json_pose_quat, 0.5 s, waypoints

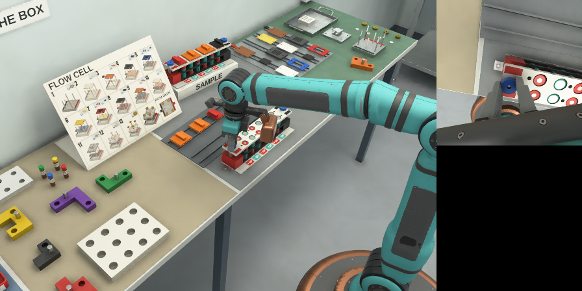R 565 272 91, 0 0 -100, 68 -73 0, 23. Camera -273 859 1030, 62 -40 -68, -51 -86 3
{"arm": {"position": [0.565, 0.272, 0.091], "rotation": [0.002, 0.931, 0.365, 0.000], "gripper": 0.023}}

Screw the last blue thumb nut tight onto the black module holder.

{"arm": {"position": [0.565, 0.272, 0.092], "rotation": [0.002, 0.825, 0.566, -0.001], "gripper": 0.038}}
